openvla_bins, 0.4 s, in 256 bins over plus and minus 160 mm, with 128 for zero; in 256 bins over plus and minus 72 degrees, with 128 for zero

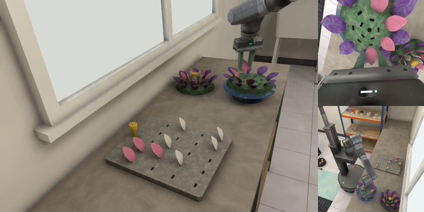R 383 -185 1088, 7 81 58, -98 15 -9, 35. Base. Camera 547, -8 -86 -50

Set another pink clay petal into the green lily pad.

129 135 132 128 128 128 67 128 128 128
